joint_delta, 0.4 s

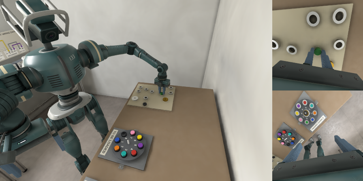R joints 105 52 -89 94 -79 102 -126, 476 -271 1165, 0 0 -100, -18 -98 0, 110. L joints 36 81 -56 84 85 -69 -83, 377 546 887, 0 -1 -100, 99 11 0, 24. Torso joints 474. Base. Camera 866 -233 1542, -58 59 -56, 75 66 -9

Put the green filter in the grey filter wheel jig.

L508512508516504483505493 B500500500
